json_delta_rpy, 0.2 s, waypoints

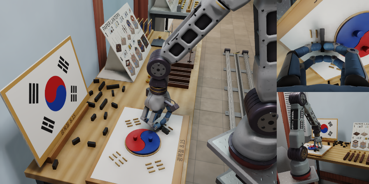R 591 -229 32, 0 0 -100, 97 23 0, 4, tips 18 -11 131, 18 9 131, -18 7 129, -18 -5 130. Base. Camera 1004 362 666, -41 -72 -57, -87 49 0

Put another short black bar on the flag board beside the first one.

{"arm": {"position": {"x": 0.0, "y": 0.0, "z": 1.0}, "grip": 0.00, "thumb": {"thumb_x": 0.0, "thumb_y": 1.0, "thumb_z": 0.0}, "index": {"index_x": 0.0, "index_y": -1.0, "index_z": 0.0}, "middle": {"middle_x": 0.0, "middle_y": -1.0, "middle_z": 0.0}, "ring": {"ring_x": 0.0, "ring_y": 1.0, "ring_z": 0.0}}, "base": {"forward": -0.2, "left": -0.2, "turn_left": 0.0}}
